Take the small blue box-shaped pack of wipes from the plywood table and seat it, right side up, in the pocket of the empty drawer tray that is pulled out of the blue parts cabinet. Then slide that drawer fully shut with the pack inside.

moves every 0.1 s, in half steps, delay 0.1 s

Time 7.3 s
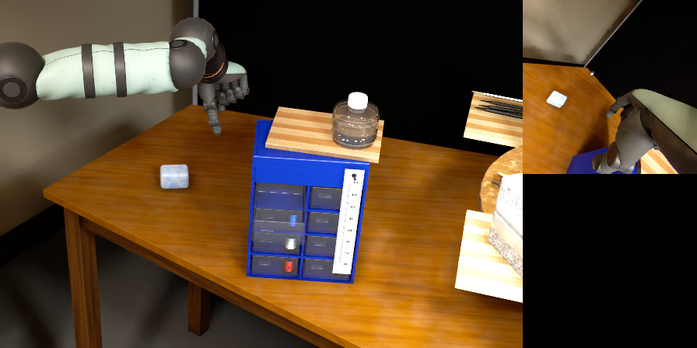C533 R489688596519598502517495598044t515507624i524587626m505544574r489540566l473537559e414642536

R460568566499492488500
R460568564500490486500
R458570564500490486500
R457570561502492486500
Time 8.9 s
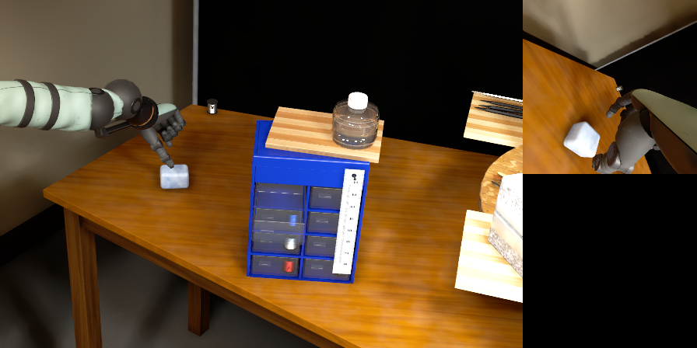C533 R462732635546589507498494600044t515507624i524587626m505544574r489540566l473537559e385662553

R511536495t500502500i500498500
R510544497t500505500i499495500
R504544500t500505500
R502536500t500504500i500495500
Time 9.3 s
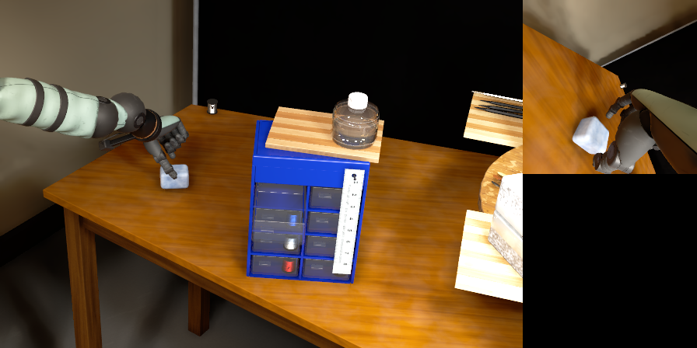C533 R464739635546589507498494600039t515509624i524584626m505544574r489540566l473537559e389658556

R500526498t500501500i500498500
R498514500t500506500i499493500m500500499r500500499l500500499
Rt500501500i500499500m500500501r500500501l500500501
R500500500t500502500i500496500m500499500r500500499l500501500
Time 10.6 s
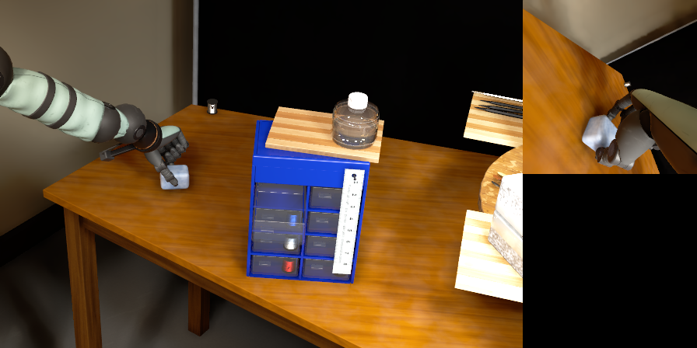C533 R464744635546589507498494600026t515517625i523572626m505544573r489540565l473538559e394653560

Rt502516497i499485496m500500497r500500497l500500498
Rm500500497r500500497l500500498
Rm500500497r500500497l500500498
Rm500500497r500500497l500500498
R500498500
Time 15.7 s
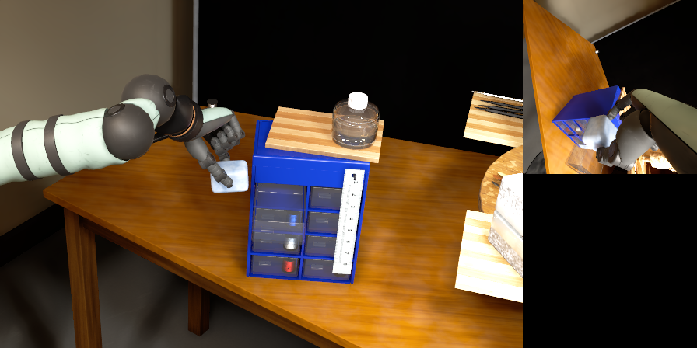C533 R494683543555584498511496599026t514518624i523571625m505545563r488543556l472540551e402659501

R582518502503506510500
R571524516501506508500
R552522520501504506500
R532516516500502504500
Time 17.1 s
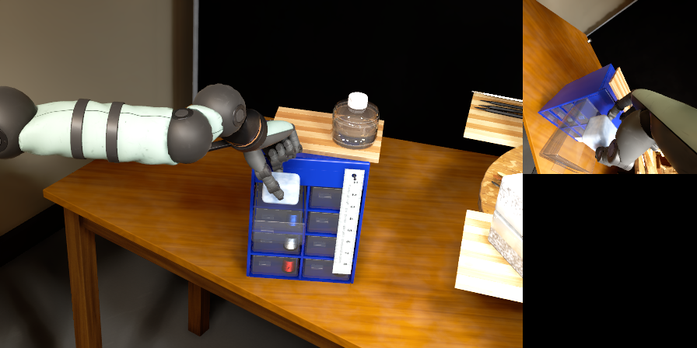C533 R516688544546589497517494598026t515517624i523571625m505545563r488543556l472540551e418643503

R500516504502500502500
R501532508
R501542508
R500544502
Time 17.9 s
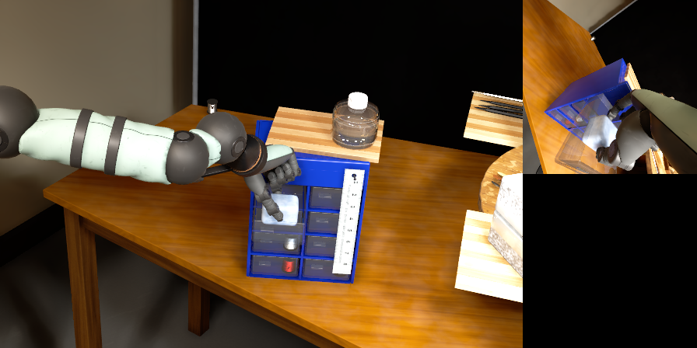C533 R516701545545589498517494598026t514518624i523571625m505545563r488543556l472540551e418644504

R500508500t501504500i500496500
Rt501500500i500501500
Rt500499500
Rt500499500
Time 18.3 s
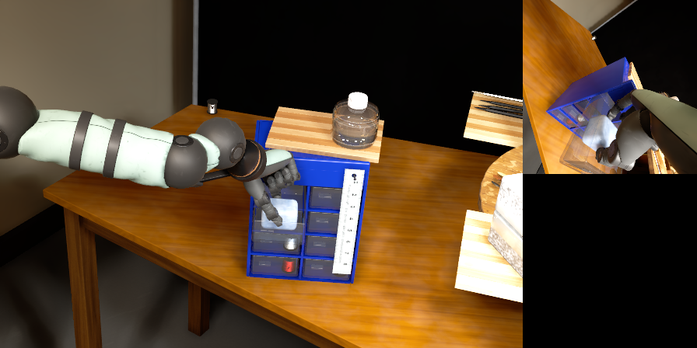C533 R516702545545589498517494598027t514517624i523573626m505545563r488543556l472540551e417644504

Rt500499500i500501500
Rt500497500i500503500
Rt500496500i500504500
Rt500497500i500504500m500499502r500499502l500499501
Rt501500500m500499505r500499505l500499504
Rm500498507r500499505l500499504
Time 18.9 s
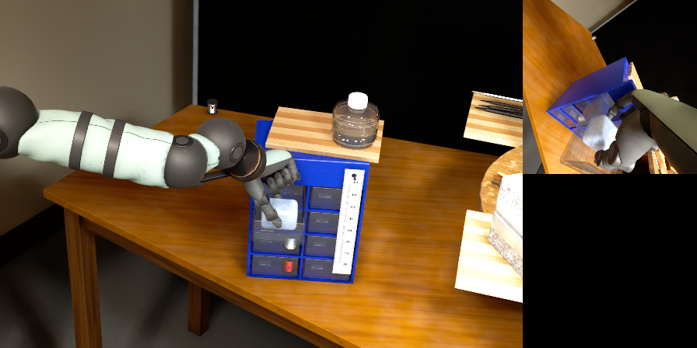C533 R516702545545589498517494598034t514512624i523578626m505544564r488543557l472540551e417644504

Rt501502500m500499507r500499505l500499505
Rm500500506r500499505l500499504
Rr500499504l500499504
Rm500500503r500499503l500499503
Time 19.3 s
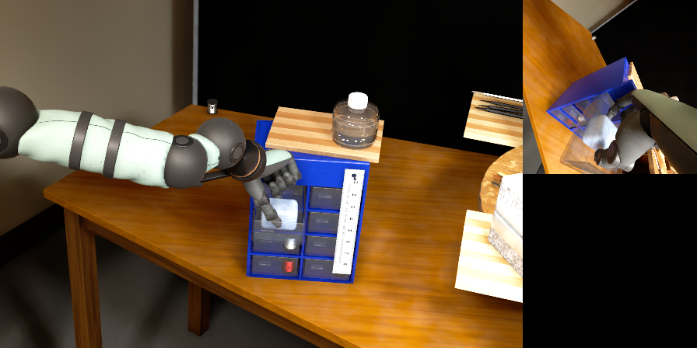C533 R516702545545589498517494598032t515514624i523578626m505543572r489541563l473539557e417644504

R500496500r500499502
R500480500m500500501
R500464498
R501456494
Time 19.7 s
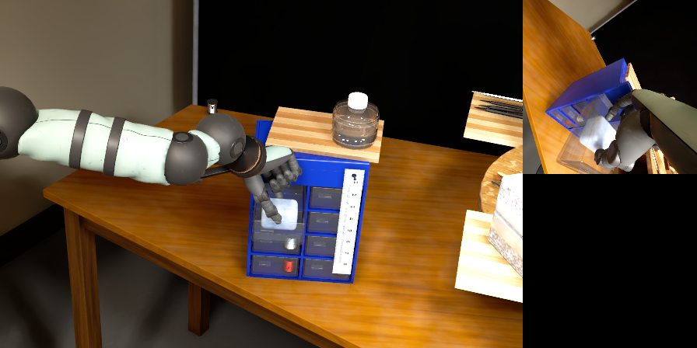C533 R516699545545589498517494598031t515514624i523578626m505543574r489540566l473538560e417644504

R498460486502502502500
R495476475505506507500
R492492465509512511500
R488500446514520514500
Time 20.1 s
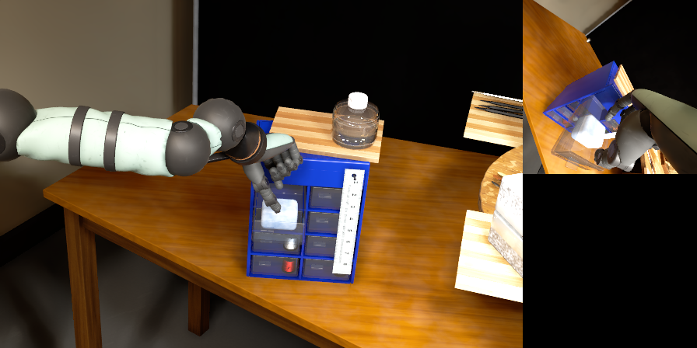C533 R515693541542591498521492597032t515514624i523578626m505543574r489540566l473538560e418644502

R484504430516524516500
R481506421516524518500
R483504425518524516500
R485506436516522516500
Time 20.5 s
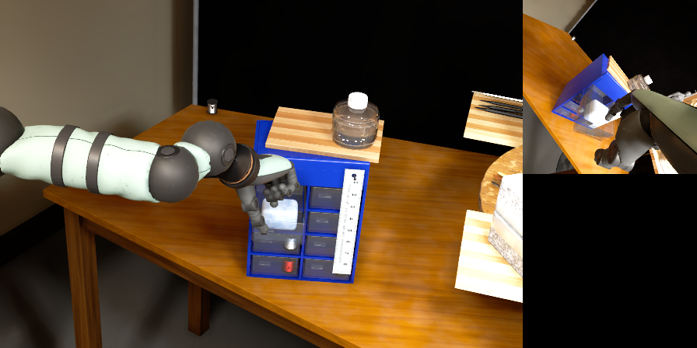C533 R512693526531595503539484591032t515514624i523578626m505543574r489540566l473538560e415646494

R488512448512518514500
R494520463509514509500
R493534473505508507500
R497548490
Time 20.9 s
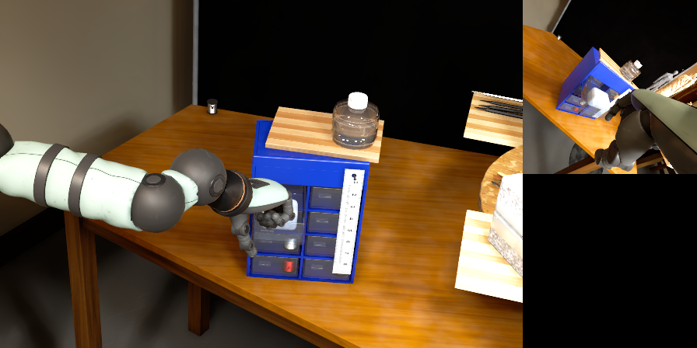C533 R509696517524597508551480584032t515514624i523578626m505543574r489540566l473538560e413646487

R500554502
R500540518
R500518530
R501506540
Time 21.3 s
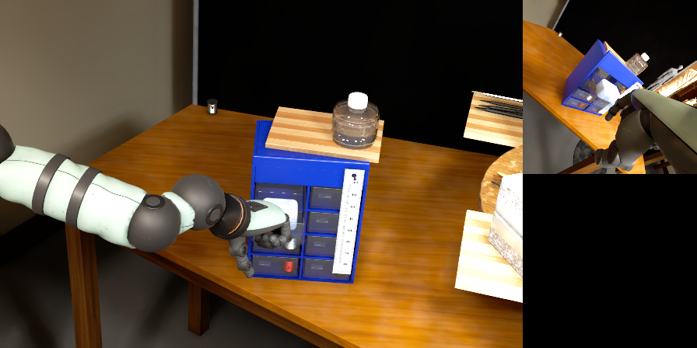C533 R509706518523597509552480583032t515514624i523578626m505543574r489540566l473538560e413647488

R501502544
R504500555
R503500563
R502500565
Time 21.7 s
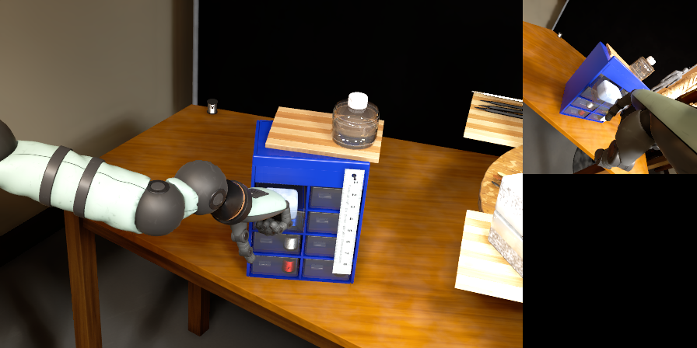C533 R509707528523597509552480583031t515514624i523578626m505543574r489540566l473538560e412649493

R503500559i500501500
R502498549
R502498538
R501500528
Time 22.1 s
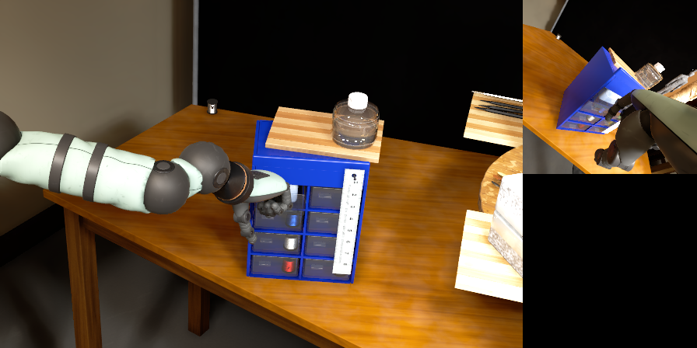C533 R509707539523597508552481583031t515514624i523578626m505543574r489540566l473538560e412650500

R502500520
R500500514
R501500512
R501500510
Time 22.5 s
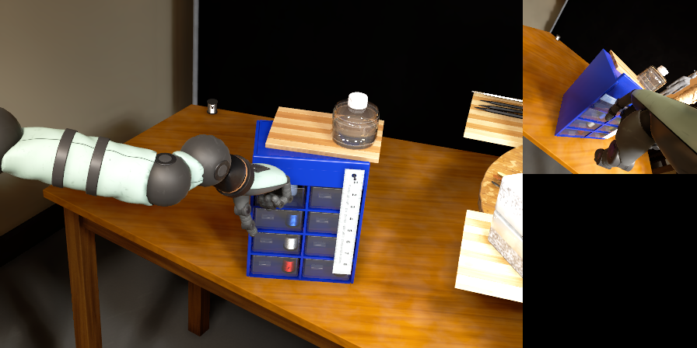C533 R510707545523597508552480583032t515514624i523578626m505543574r489540566l473538560e412650503

R501500508
R501500506
R501500508
hold
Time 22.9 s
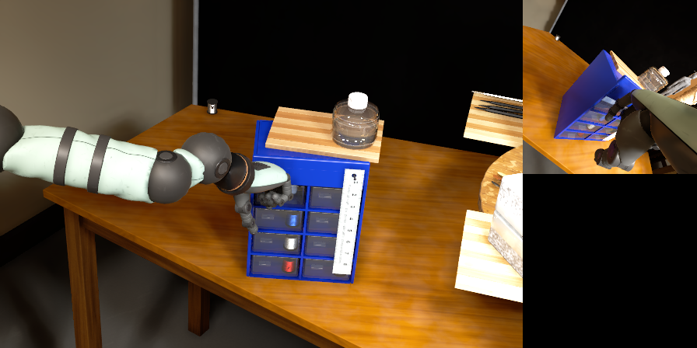C533 R510707546523597509552480583031t515514624i523577626m505543574r489540566l473538560e412650503

Ri500503500
Ri500504500
Ri501505500
R498500500
R496500481i501506500
R497498459t500499500i501506500
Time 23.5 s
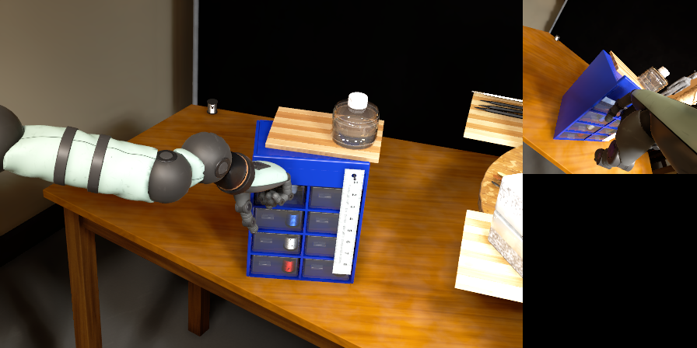C533 R510707546523597509552480583031t515514624i523577625m505543574r489540566l473538560e412650504

R496490431t500496500i501505500
R496476413t500492500i501505500
R496464413498500500500t500490500i501507500
R497460427t500489500i501509500
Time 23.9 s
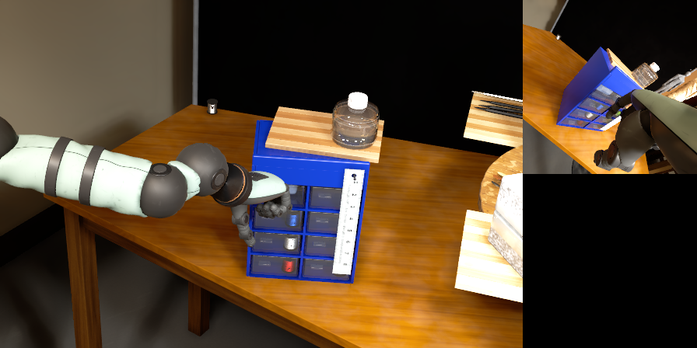C533 R509704533523597509552480583038t515511624i524584626m505543574r489540566l473538560e411650496

R496468447500500500500t500489500i501510500
R498480464t500489500i501511500
R500492484t500489499i501509500
R500496496t500491498i501508499
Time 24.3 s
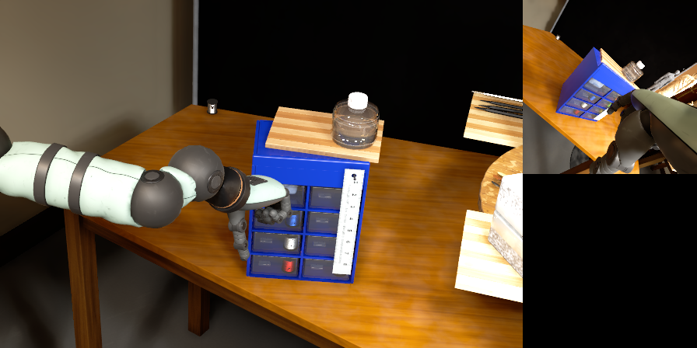C533 R508697520524597508552480583058t515497625i525597626m505543574r489540566l473538560e412648489

hold
R500500500
hold
hold
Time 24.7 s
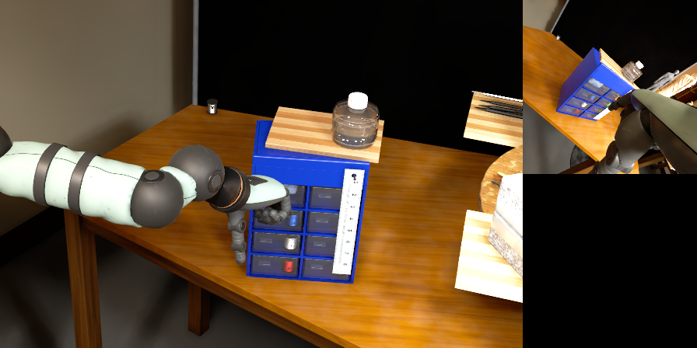C533 R508697520523597508552481583071t515488623i526604625m505543574r489540566l473538560e412648489

hold
hold
hold
hold
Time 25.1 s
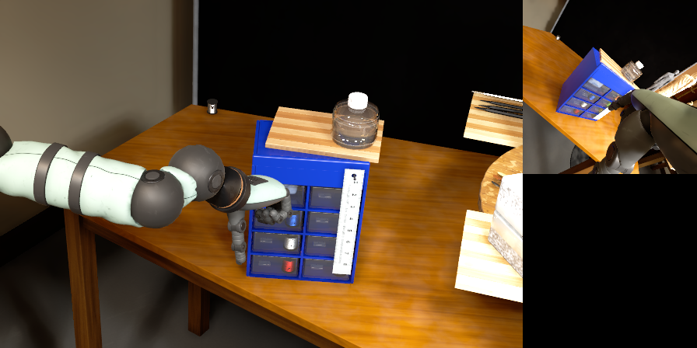C533 R508697520523597508552481583071t515488623i526605625m505543574r489540566l473538560e412648489

hold
hold
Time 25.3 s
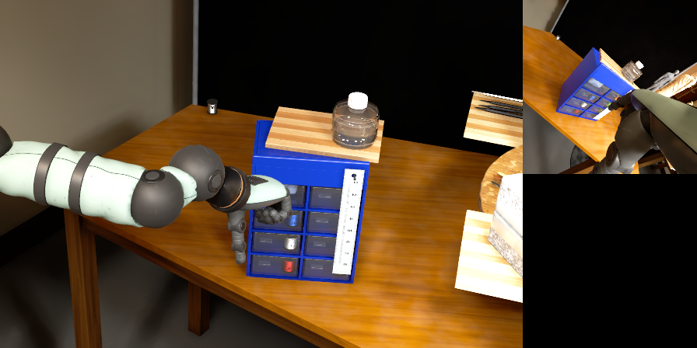C533 R508697520523597508552481583071t515488623i526605625m505543574r489540566l473538560e412648489

hold
hold
hold
hold
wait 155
done
